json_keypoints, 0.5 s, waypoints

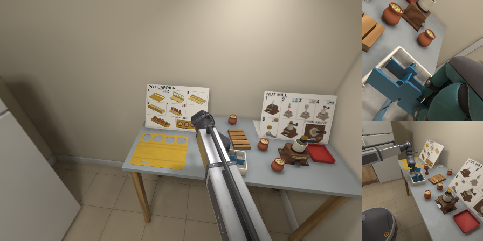R 656 31 908, -7 -3 -100, -9 -100 3, 0, tips 15 39 121, 23 53 121, 6 53 123, -8 29 65, -17 31 57. Camera 40 180 1577, 79 7 -61, 9 -100 0
{"arm": {"points": [664.0, 34.3, 1028.1, 656.6, 41.2, 908.1, 654.7, 21.3, 908.8], "thumb": [14.6, 39.4, 121.4], "index": [23.2, 53.5, 120.8], "middle": [5.8, 52.8, 122.7], "ring": [-7.6, 29.0, 64.6], "little": [-16.8, 31.2, 56.9]}}

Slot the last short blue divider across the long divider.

{"arm": {"points": [663.2, 35.0, 1006.5, 656.8, 41.8, 886.4, 655.1, 21.9, 887.1], "thumb": [14.9, 49.4, 117.5], "index": [22.8, 50.5, 119.8], "middle": [5.4, 46.8, 119.9], "ring": [-7.9, 29.3, 63.3], "little": [-16.2, 30.9, 58.1]}}
